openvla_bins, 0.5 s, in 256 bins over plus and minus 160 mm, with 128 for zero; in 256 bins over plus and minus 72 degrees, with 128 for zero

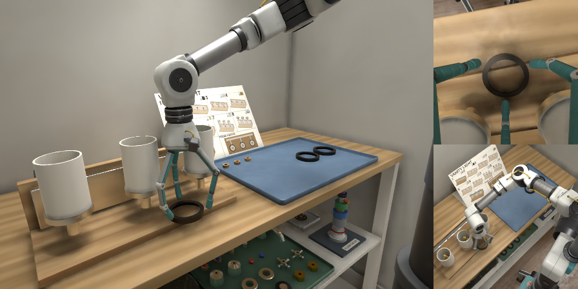R -74 143 629, 3 96 29, -100 1 8, 92, tips 0 -54 200, 45 26 200, -45 26 200. Base. Camera 369, -3 -95 -30

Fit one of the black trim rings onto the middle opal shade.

128 135 130 128 128 128 146 128 128 128 128 128 128 128 128 128 128 128 128
